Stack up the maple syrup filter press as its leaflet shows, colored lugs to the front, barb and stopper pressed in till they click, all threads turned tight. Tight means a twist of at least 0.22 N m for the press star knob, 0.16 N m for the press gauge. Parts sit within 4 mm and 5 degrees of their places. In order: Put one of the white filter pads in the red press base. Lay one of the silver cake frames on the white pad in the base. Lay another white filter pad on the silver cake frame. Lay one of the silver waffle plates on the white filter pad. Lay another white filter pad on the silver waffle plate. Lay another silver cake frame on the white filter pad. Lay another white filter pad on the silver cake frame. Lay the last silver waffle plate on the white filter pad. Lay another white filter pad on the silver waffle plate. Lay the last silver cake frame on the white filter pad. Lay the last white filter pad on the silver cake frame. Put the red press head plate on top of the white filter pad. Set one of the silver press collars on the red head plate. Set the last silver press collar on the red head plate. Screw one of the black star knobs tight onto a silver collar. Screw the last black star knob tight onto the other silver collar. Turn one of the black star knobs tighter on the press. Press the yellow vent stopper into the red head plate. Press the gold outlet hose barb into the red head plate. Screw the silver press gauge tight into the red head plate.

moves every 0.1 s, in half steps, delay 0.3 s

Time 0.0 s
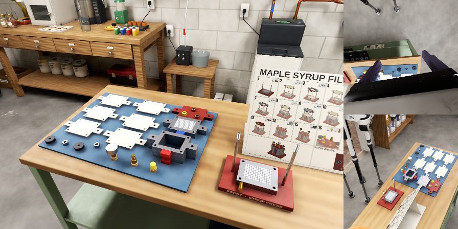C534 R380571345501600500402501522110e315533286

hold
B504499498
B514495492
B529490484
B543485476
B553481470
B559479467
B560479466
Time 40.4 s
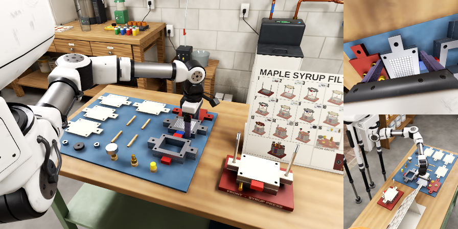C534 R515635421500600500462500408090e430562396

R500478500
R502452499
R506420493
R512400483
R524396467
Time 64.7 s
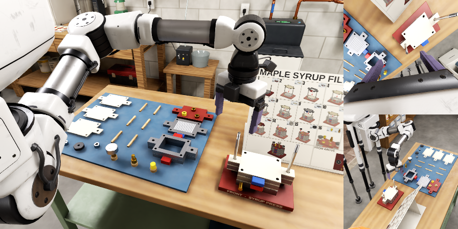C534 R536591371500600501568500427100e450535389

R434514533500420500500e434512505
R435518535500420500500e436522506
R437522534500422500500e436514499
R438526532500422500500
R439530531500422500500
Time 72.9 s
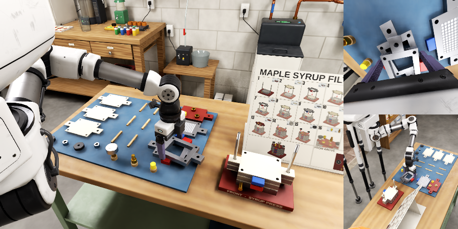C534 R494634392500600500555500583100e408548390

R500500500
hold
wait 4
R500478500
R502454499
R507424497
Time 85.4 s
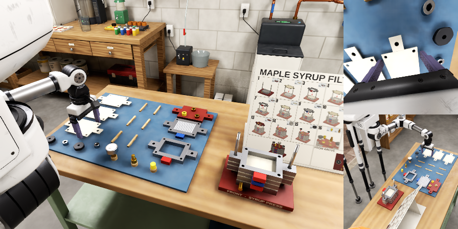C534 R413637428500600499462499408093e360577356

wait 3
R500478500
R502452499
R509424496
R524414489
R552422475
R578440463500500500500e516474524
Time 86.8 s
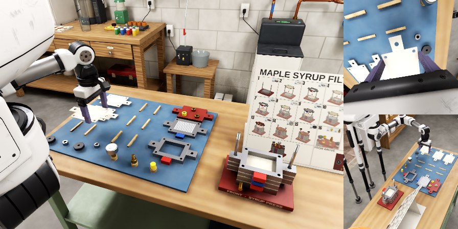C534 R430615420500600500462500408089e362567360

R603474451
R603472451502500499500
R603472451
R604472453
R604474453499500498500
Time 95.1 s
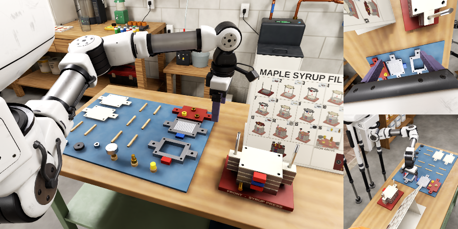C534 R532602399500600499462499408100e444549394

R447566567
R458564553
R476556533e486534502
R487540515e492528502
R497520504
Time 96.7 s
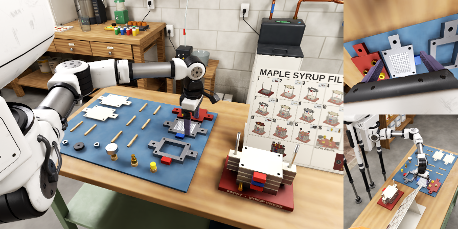C534 R515632420500600500462500408100e428567396

R503504505
R503502507
R503504505
R502508504
R500512500
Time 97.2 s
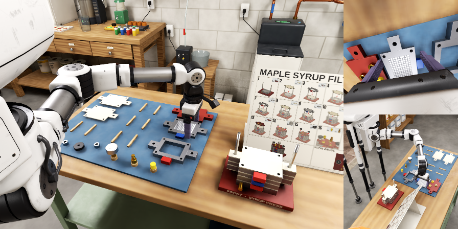C534 R515636420500600500462500408099e429569396

R500512500
R500508500
hold
hold
R500500500500500500478
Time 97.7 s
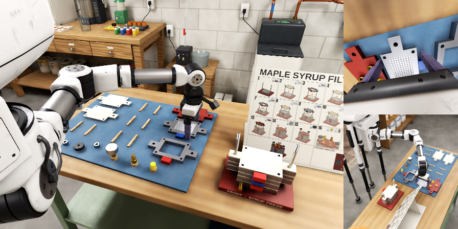C534 R515638421500600500462500407100e429570396

hold
hold
hold
hold
hold
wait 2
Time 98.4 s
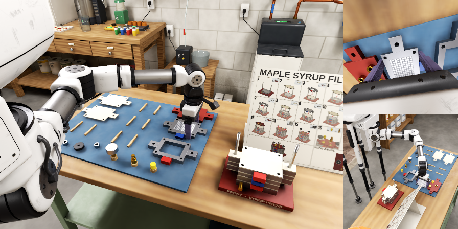C534 R515638421500600500462500407090e429570396

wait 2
R500478500
R502452499
R506418493
R510398484
R525392468
R537398452
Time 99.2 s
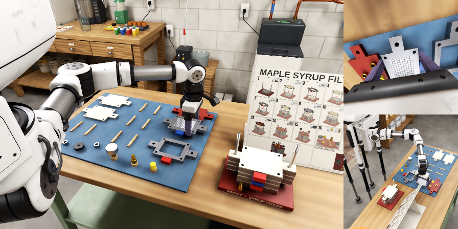C534 R515632421500600500462500407089e429568396

R546406438
R551412434
R557418429
R559426424
R563436417
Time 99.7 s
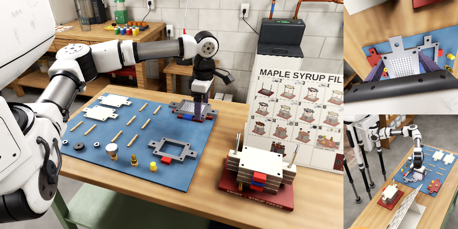C534 R523607410500600500462500407089e433555395

R566450414
R570464410
R571478407
R572488404
R573496406
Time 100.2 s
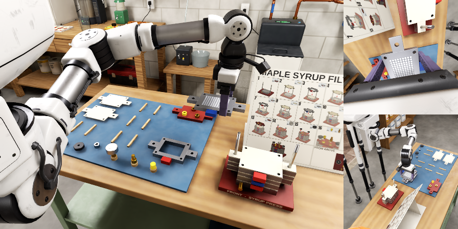C534 R539592390500600500462500407089e448545393

R570498410
R565500417
R551504430
R539510446
R526520466
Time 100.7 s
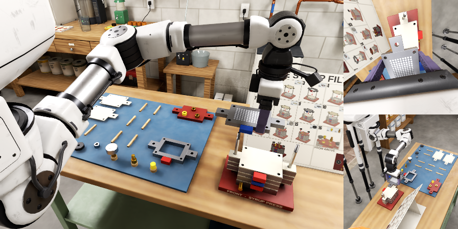C534 R557590367499600500462499407089e468542386

R517526481
R507518492
hold
hold
hold
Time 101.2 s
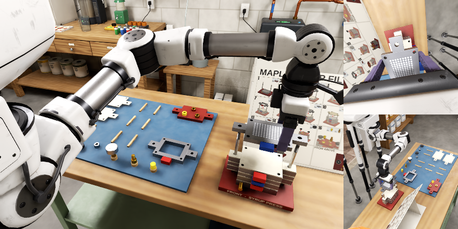C534 R565595357499600500462499407089e478544381

hold
R500502500
R500506500
R500508500
R500506500
R499504498
R500504500502500499500
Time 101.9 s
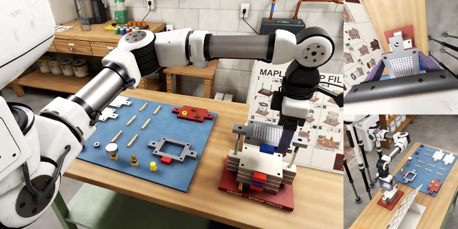C534 R565596356500600500462500407089e479545381

R498502501
hold
hold
hold
R500516500
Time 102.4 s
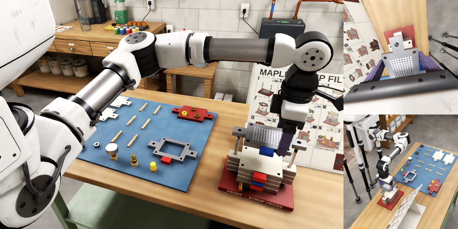C534 R565597356500600500462500407089e479545382

R500538500e503528505
R500560500e502538508
R500568500e503540507
R500562500e503532505
R500552500e502526504
R500534500e501514502
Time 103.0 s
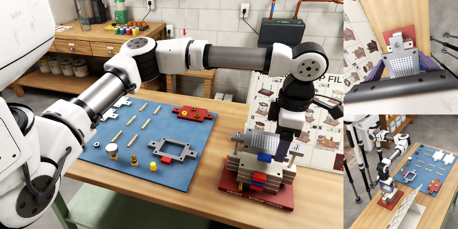C534 R565604356500600500462500407090e479550383

R498524501e500506500
hold
R500502500
hold
hold
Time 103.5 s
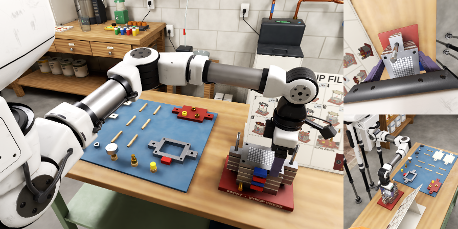C534 R565616356500600500462500407089e479555384

R500502500500500500510
hold
hold
hold
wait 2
R500488500
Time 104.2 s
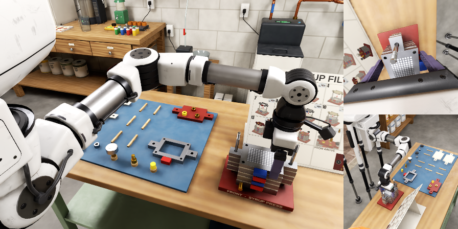C534 R565617356500600500462500407099e479556384

R500466500
R498438501
R496412502
R484402512
R464404526
R438430542
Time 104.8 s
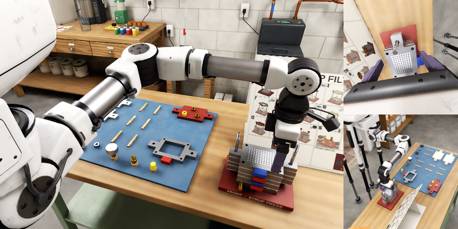C534 R564609356500600500462500407099e478552383

R416462557
R405490567
R402502568
R403508566
R403512566
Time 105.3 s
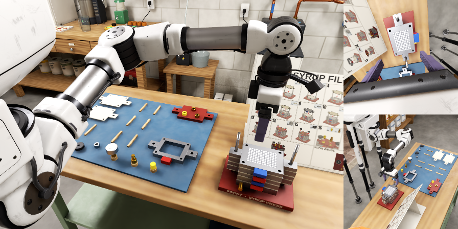C534 R551591366500600500462500407099e466543387

R402514568e398518517
R402516568e400522512
R403518566
R405522565
R403524566
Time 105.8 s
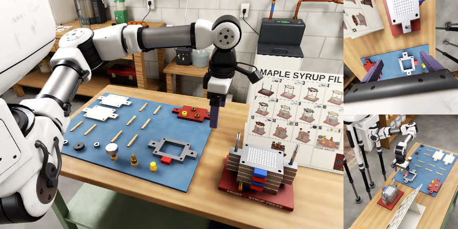C534 R526593383501600500462500407099e440545393

R404524567
R404524567
R405524565501500502500
R405524565
R403524566
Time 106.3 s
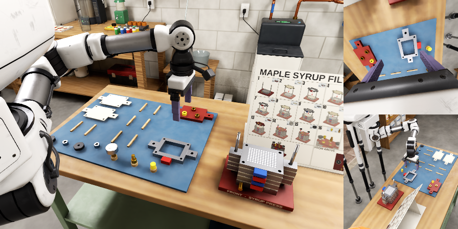C534 R502599399501600500462500407099e415550393

R403524566
R403524566
R405524565
R403522566499500503500e450522473
R403524566
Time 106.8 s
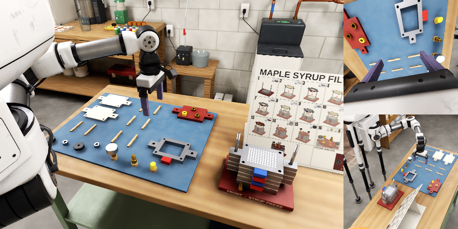C534 R478605416501600500462500407099e395555386

R405524565
R405524565
R405522565
R405524565
R405524565
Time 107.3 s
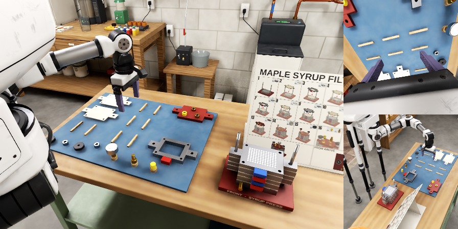C534 R454611432500600500462500408099e383560380

R407530561
R418534556
R438540542
R464540526
R484532512
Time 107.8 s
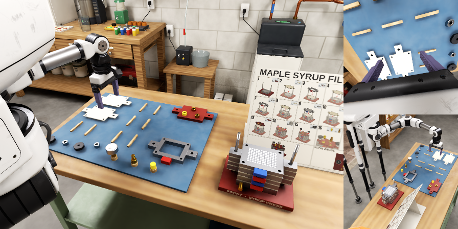C534 R430618448500600500462500408099e377563376

hold
hold
hold
R502520499
R500538500
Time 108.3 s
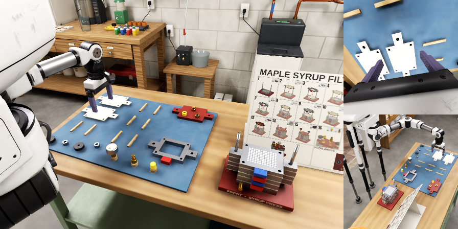C534 R423625453500600500462500408099e377567376

R499546498
R500540500
R500536500
R502532499
R500520500
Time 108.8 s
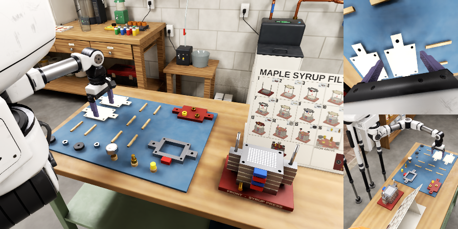C534 R423632453500600500462500407099e377570376

hold
hold
hold
R500500500500500500481
hold
hold
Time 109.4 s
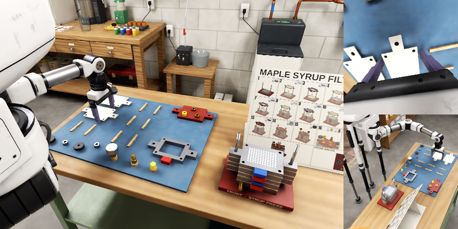C534 R423637453500600500462500407099e377573376

hold
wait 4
R500478500
R502452499
R510422493e497468499
R525412484
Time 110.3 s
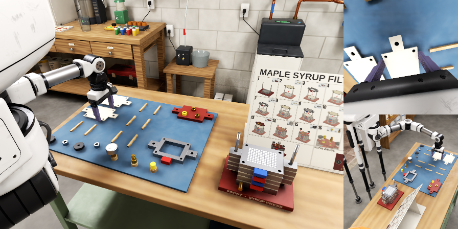C534 R423637453500600500462500407089e377573376

R550422465
R574440450
R589458440
R594468436
R595474435
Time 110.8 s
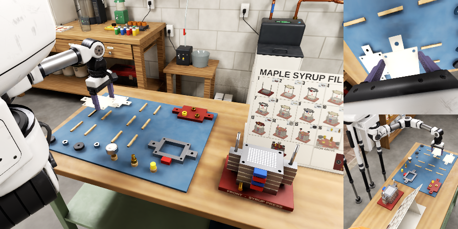C534 R428620450500600500462500407089e377565376

R595474435
R596474437
R596472437e539490526
R595472435
R595474435
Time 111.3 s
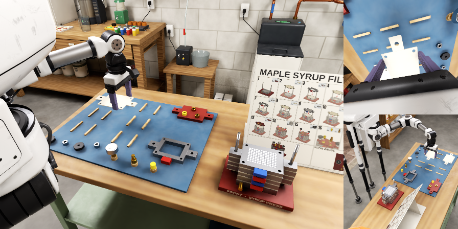C534 R454611432499600500462500407089e383559380

R595474435
R595474435
R595472435
R595472435501500497500
R595472435
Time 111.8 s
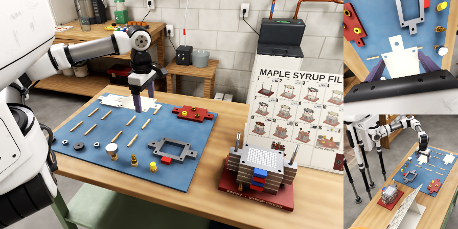C534 R475605418499600500462500407089e392556385

R595474435
R595474435
R595474435
R595476435
R595478435
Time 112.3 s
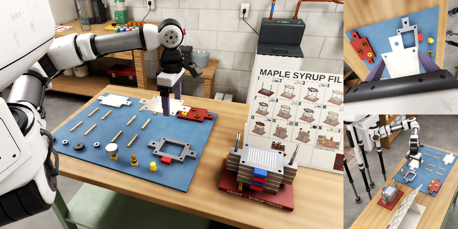C534 R499598401500600500462500407089e410550391

R597484434
R597488434
R596492433
R596494433499502498500
R598496432
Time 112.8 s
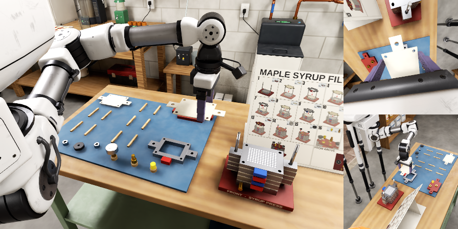C534 R523592385499600500462500407089e434544393

R597498434
R592500437
R584502443
R568506452
R552512465
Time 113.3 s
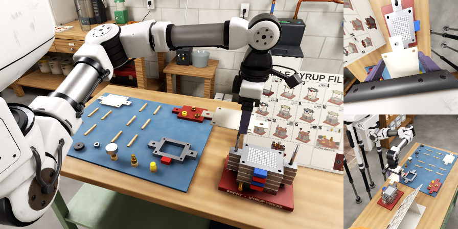C534 R547591368499600500461499408089e461542389

R534522478
R522528485
R510520493
hold
hold
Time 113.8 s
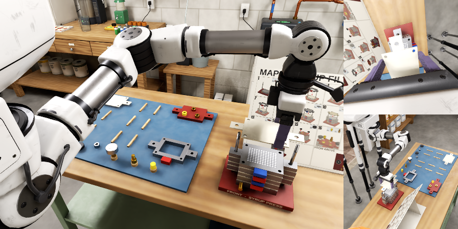C534 R563593357500600500461500408089e477543382

hold
hold
R500504500
R500508500
R501510502
R500508500500498500500
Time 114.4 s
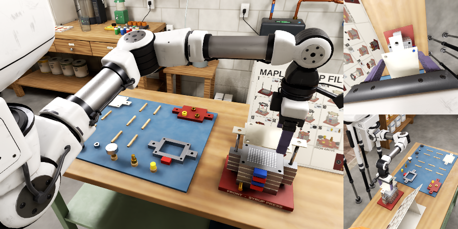C534 R564596356500600500461500408089e478544381

R500508500
R500506500
R500504500
hold
hold
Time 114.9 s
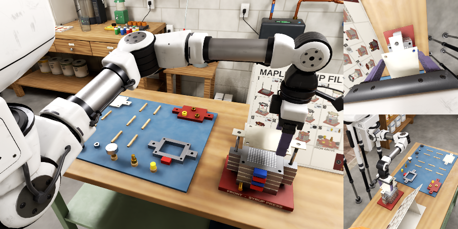C534 R564598356500600500462500407089e478545382

R500500500
hold
R500508500e499510503
R500524500e500518504
R498542501e501524506
R498556501
R500558500
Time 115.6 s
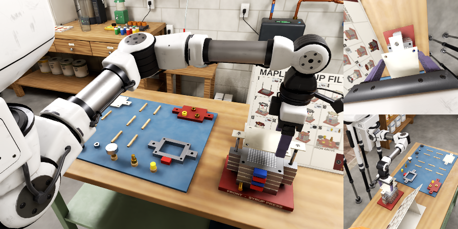C534 R564599356500600500462500407089e478546382

R500550500
R500536500
R500526500
R500516500
hold
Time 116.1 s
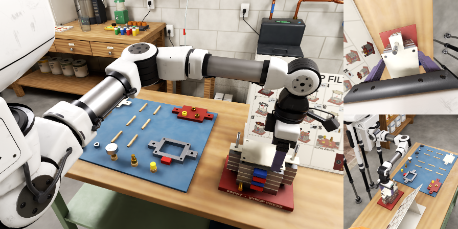C534 R564612356500600500462500407089e478552383

R500502500
hold
hold
R500502500502500499511
hold
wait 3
